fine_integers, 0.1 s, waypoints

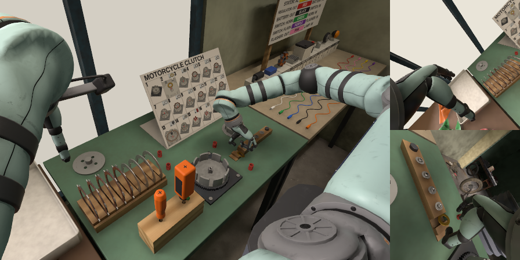R 414 -215 43, -1 11 -99, -93 -38 -4, 27, tips 13 12 91, 13 67 91, 5 37 62. L 445 358 418, 0 0 -100, -100 0 0, 81, tips 13 10 103, 18 -89 104, 3 -89 105. Base. Camera 77 412 709, 52 -56 -65, -70 -72 6
41436,-21524,4321,-25333,16996,1037,2727,1335,1212,9091,1308,6721,9138,514,3679,6243,44481,35803,41804,22202,-22224,19,8060,1273,1029,10333,1780,-8899,10428,346,-8948,10526,0,0,0

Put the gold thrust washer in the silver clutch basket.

40898,-22491,4206,-21001,20445,1622,2759,1237,1161,9084,1309,6716,9144,512,3679,6254,44540,35870,41756,22218,-22206,7,8060,1273,1027,10333,1780,-8898,10428,346,-8948,10526,-15,4,5
